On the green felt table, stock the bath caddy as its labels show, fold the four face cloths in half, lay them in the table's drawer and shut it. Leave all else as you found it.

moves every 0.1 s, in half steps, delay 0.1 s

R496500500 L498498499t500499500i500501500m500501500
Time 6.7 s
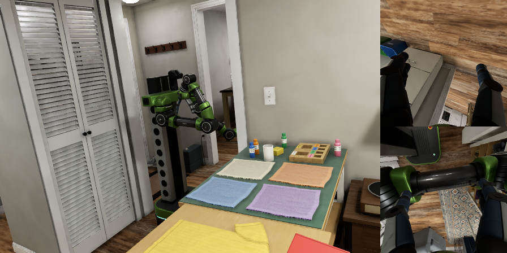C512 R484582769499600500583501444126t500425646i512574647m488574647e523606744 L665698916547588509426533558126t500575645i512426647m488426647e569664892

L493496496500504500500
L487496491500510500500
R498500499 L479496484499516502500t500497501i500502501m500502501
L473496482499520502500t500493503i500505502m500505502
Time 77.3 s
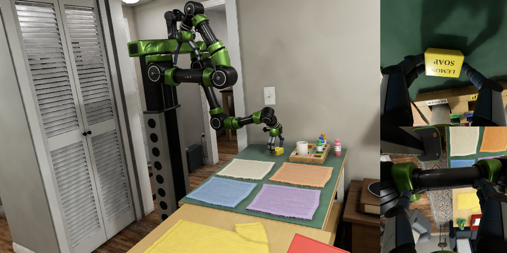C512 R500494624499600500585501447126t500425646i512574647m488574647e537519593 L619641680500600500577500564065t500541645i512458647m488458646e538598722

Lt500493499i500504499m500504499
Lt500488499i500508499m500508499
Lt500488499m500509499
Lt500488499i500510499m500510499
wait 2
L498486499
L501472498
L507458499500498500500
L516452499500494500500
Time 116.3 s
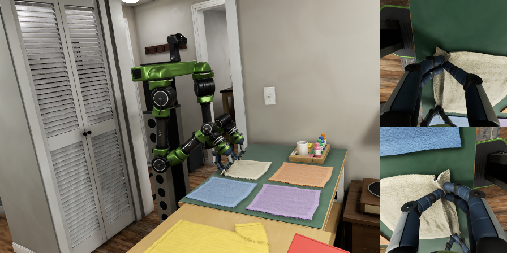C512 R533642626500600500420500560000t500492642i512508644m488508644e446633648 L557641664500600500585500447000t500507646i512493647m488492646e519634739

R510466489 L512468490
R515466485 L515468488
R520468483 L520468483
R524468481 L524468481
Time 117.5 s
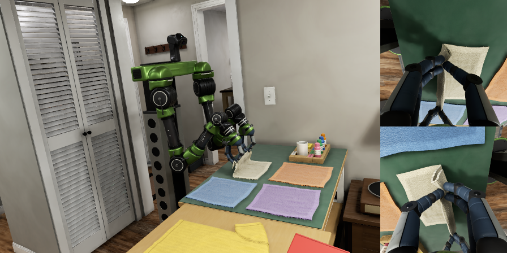C512 R549629615500600500421499561000t500492642i512508644m488508644e473633642 L574629654500600500585500447000t500507646i512493647m488492646e529631718

R543508470 L542510472
R540512471 L540514471
R537518472 L536518474
R534522475 L534522475
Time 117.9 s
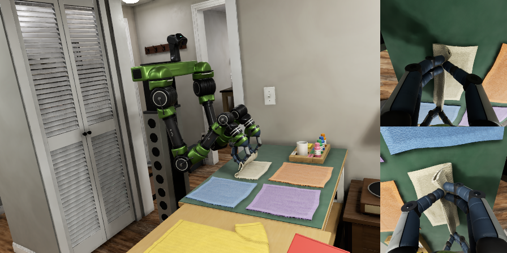C512 R557631611499600500421499561000t500492642i512508644m488508644e478632640 L581631649500600500585500447000t500507646i512493647m488492646e532630715

R530524477 L529526479
R526526480 L528528481
R523530482 L524528483
R519532485 L519530485
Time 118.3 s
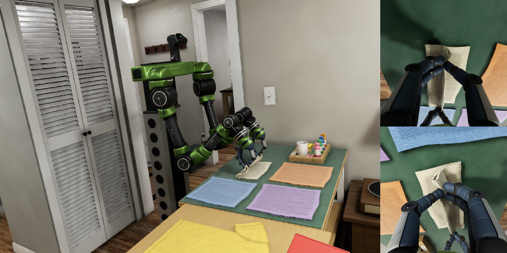C512 R561635608500600500421500561000t500492642i512508644m488508644e480632638 L585635646500600500585500447000t500507646i512493647m488492646e534630714

R514532487 L513530489
R509530491 L508530493
R504528493 L505528496
R502524496 L502524496
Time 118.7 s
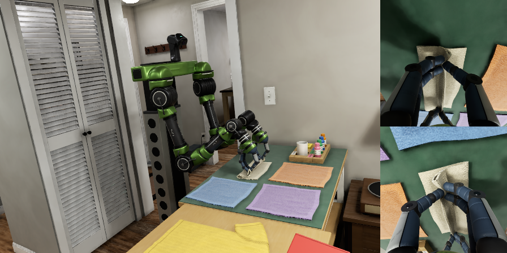C512 R563640606500600500421500561000t500492642i512508644m488508644e480632639 L588640645500600500585500447000t500507646i512493647m488492646e533630715

R499516497 L499516497
L498510499
hold
hold
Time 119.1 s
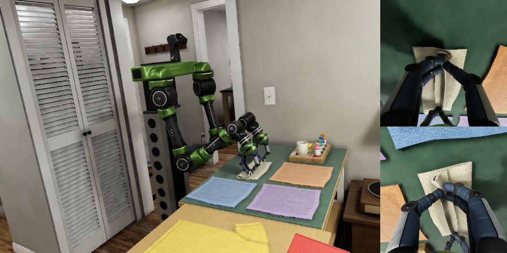C512 R564642606500600500421500561000t500492642i512508644m488508644e479632639 L588641645500600500585500447000t500507646i512493647m488493646e533630715

hold
R499502497t500511494i500491496m500491496 L499502497t500478488
R503502495t500509496i500492497m500492497 L502502496t500484491i500512494m500512494
R504500493t500505498i500496499m500496499 L505502494t500499497i500500498m500500498
R505500494t500496501i500504501m500504501 L505500494t500504500i500497500m500498500
R505500494t500488503i500511502m500511502 L505500494t500514500i500487500m500488500
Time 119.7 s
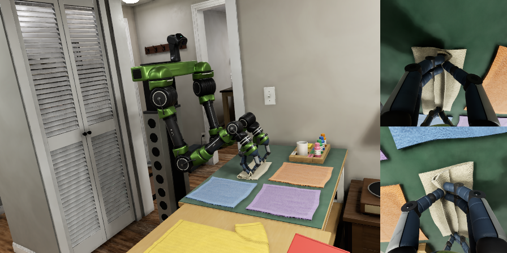C512 R564642606500600500421500561000t500492643i512508645m488508645e480632638 L588642644500600500585500447000t500508645i512492646m488492646e534630715

R505500494t500490503i500509502m500509502 L504498493t500509501i500492501m500493501
R504500493t500487502i500512501m500512501 L504498493t500513500i500488500m500488500
R503500495t500492501 L504498493t500508500i500492500m500492500
R502500496t500495500i500505500m500505500 L503500495m500494500
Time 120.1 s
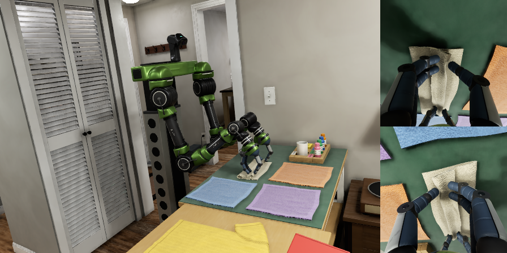C512 R566641605500600500421500561024t500479646i512520646m488520647e481632638 L590641644500600500585500447022t500521645i512481647m488481646e534629714

Lt500502500
hold
hold
R499504497 L498506499
R499508497 L499508497
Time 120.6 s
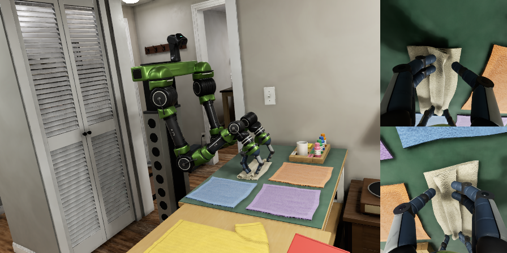C512 R566641605500600500421500561030t500476645i512523646m488523647e481631638 L590641643500600500585500447030t500524645i512477646m488477646e535629713

R500510496 L502512496
R503510495 L505510496
R506508492 L508508493
R510506489 L509506491
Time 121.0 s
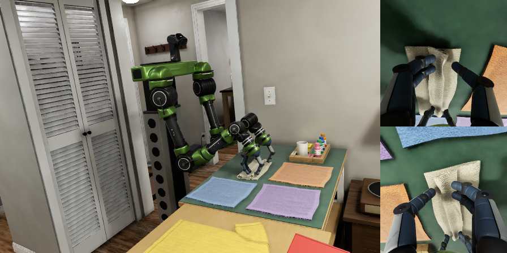C512 R567643604500600500421500561030t500476645i512523646m488523647e482631638 L591643643500600500585500447030t500524645i512477647m488477646e535629713

R513504489 L513504489
R515504488 L514504490
R515504488 L515502488
R515502488 L515502488i500501500
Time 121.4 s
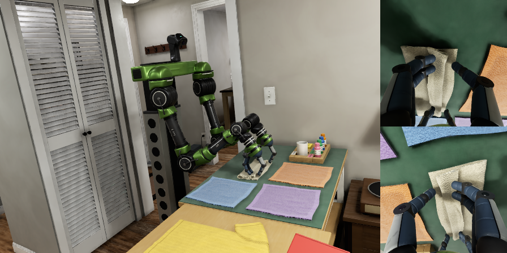C512 R570643602500600500421500561030t500476645i512523646m488523647e484631637 L594643641500600500585500447031t500524645i512476647m488477646e536629712

R515502488 L515502488
R515500488 L515502488
R514500487m500499500 L515500488m500500501
R514500487 L516498486i500502500
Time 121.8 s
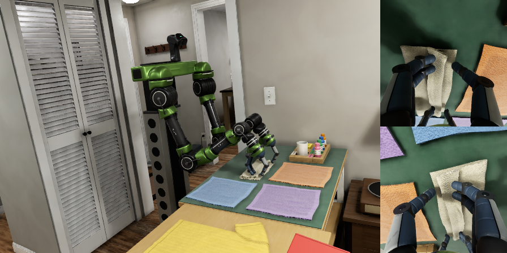C512 R572643601500600500421500561031t500476645i512523646m488523647e487630635 L596643639500600500585500447031t500524645i512476647m488477646e538628710

R514498487 L515496488
R515496488 L514496490
R513492489 L512492490m500502499
R512486490 L512486490
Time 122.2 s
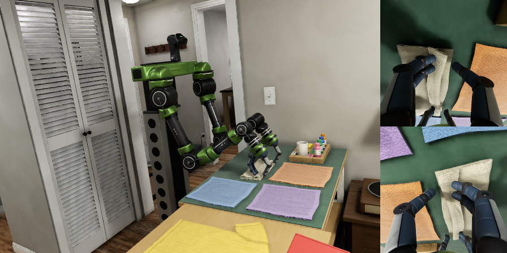C512 R575642599500600500421500561030t500476645i512523646m488523647e489629634 L599642638500600500585500447030t500524645i512478647m488476647e540626707

R508480493 L509482491
R505478494 L506478492i500499500m500499500
R503476495 L503474495m500499500
R502474496 L502474496
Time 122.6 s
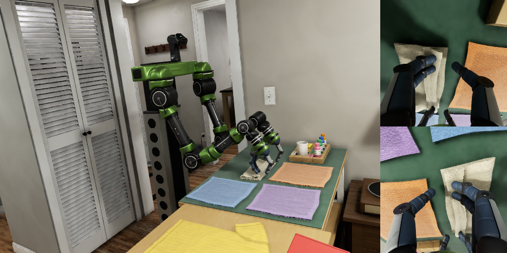C512 R577638598500600500421500561030t500476645i512523646m488523647e492628633 L601638636500600500585500447030t500524645i512477647m488477647e542625705

R499480497 L499482497
L498490499
hold
hold
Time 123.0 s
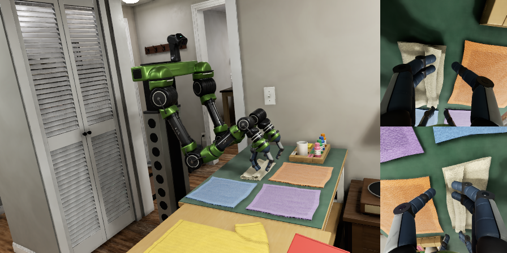C512 R577636597500600500421500561030t500476645i512523646m488523647e494627632 L601636636500600500585500447030t500524645i512477647m488477647e543624704

R498502499
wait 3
R498502499
hold
hold
R508502497t500502500i500499500m500498500 L507502495t500498500i500502500m500502500
R518502496t500506498i500496499m500495499 L518504491t500494499i500505499m500505499
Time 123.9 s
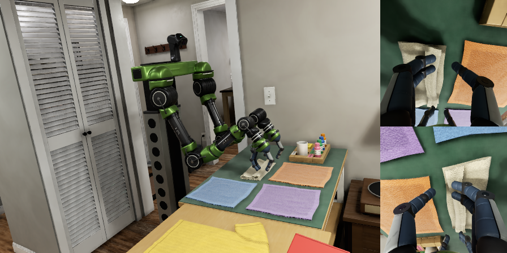C512 R578636597500600500421500561030t500476645i512523646m488522647e494627632 L601636636500600500585500447030t500524645i512477647m488477647e543624704

R529504492500502500500t500503499i500498499m500498499 L532506487500502500500t500497499i500502499m500502499
R535508489t500508497i500493498m500493498 L541508483500504500500t500492497i500507498m500507498
R539514486t500499501i500501501m500500501 L544512480t500500501i500501500m500500501
R541518483t500505499i500496499m500495499 L543516477501504498500t500495499i500504499m500504499
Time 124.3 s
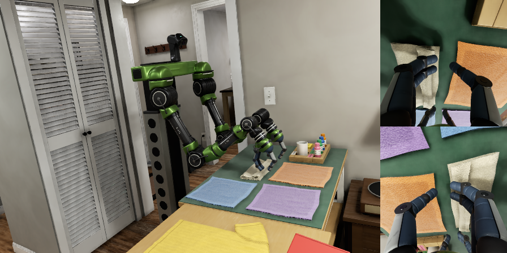C512 R583637596499600500421499562019t500482643i512519645m488517645e498625631 L607637634500600500584500446019t500518644i512482645m488482645e546622702

R537524481t500499502i500500501m500501501 L539524477501504498500t500501502i500500501m500500501
R531528480t500503499i500497499m500497499 L534528477t500496499i500503500m500504499
R522530484t500510496i500491497m500491497 L526530480t500502501i500499501m500500501
R514528487t500501500i500499500m500499500 L517528484t500495498i500503499m500503499
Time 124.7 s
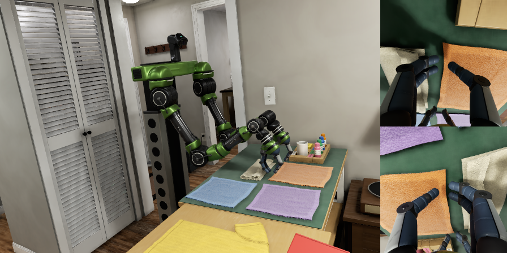C512 R589640593499600500421499562016t500484644i512517645m488516646e501623629 L614640630500600501583500444016t500516644i512484646m488484646e549620699

R506518492t500504499i500497500m500497499 L509520491t500502501i500499501m500499501
Rt500493503i500504502m500506502
Ri500503502 Li500498501
R498502499
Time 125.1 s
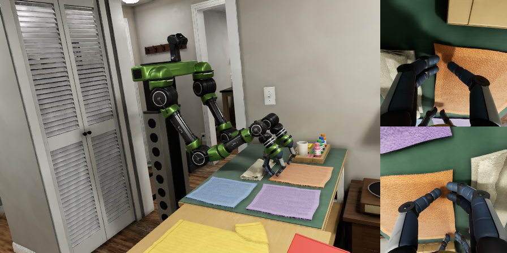C512 R591643592500600500421500562013t500485644i512515645m488514645e502623629 L616643629500600500583500444017t500517645i512483647m488483646e550620699

hold
Ri500501500 Lt500501500
R498502499
R498504499 L499502497
R496506498 L500504496
R496508498
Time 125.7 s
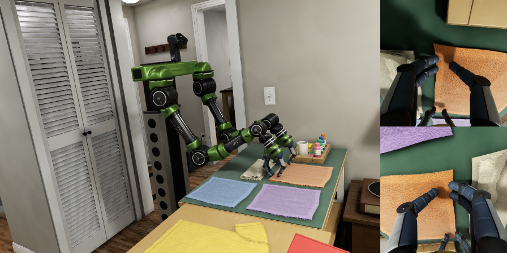C512 R591644592500600500421500562019t500482645i512518647m488517646e502623629 L616644629500600500583500444019t500519645i512483647m488483647e550620699

R496508498
R498508499 L498502499
R497508501 L498504499
R497508501
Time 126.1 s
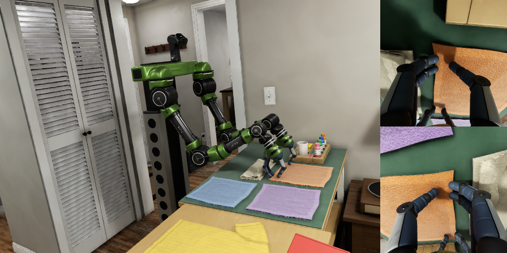C512 R591645592500600500421500562019t500482645i512518647m488517646e501623629 L616644628500600500583500444019t500519645i512483647m488483647e550620699

L498506499
R496508498
R496506498 L498506499
L498506499
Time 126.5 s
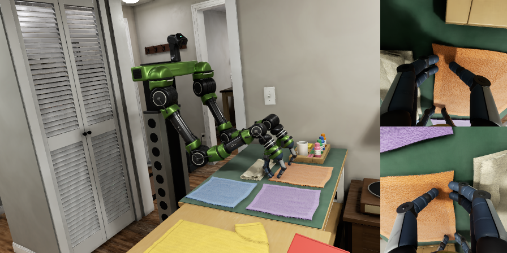C512 R591645592500600500421500562019t500481645i512518646m488517646e501623630 L616644629500600500583500444019t500519645i512483647m488483647e550620699

Rt500504500i500496500m500496500 Lt500496500i500505500m500505500
hold
Rt500504500i500496500 Lt500496500i500505500m500505500
Rt500505500i500495500m500496500 L498506499t500495500i500506500m500505500
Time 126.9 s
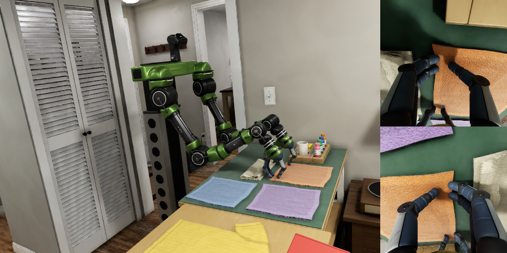C512 R591645592500600500421500562014t500484645i512515646m488515646e501623629 L616645629500600500583500444013t500516645i512486647m488486647e550620699

Ri500495500m500496500 Lt500495500m500505500
Rt500505500i500495500m500496500 Lt500495500i500506500m500505500
Rt500505500i500495500m500495500 Lt500495500i500506500m500506500
Rt500505500i500494500m500495500 Lt500494499i500507499m500506499
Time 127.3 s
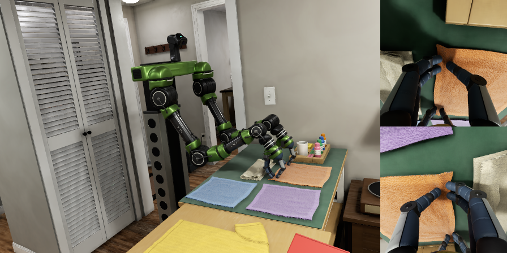C512 R591645592500600500421500562007t500488646i512512647m488512647e501623629 L616645629501600500583500444006t500513646i512490647m488490647e550620699

Rt500506500i500494500m500495500 Lt500499499i500507499m500507499
Rt500502499i500493499m500495500 L497504501i500508499m500507499
Ri500492499m500494500
R496504498t500500499i500492499m500494500 L498506499t500496499i500505498m500503499
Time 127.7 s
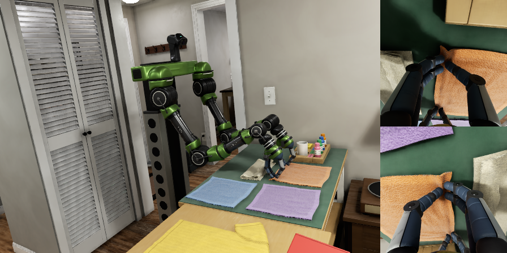C512 R591645592500600500421500562000t500490646i512508648m488507647e501623629 L616645629500600500583500444000t500512646i512495648m488496647e550620699

R498504499i500497499m500494500 Lt500487495i500510495m500508496
Rt500509497i500492496m500493497 Lt500480490i500515491m500513492
Rt500517492i500486493m500488493 L498504499t500479489i500517490m500514492
Rt500523488i500481490m500483490 Li500516491
